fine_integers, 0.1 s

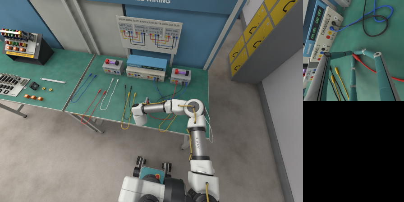R 644 145 15, 81 1 -59, -59 -1 -81, 9, tips 0 -10 198, 10 3 199, -12 5 199. Base. Camera 128 11 984, 47 10 -88, 20 -98 0
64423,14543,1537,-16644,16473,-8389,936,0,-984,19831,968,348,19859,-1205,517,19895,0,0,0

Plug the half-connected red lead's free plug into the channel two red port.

64014,15560,1536,-17173,15721,-7987,0,0,-967,19827,504,268,19711,-777,431,19759,-2,-5,1
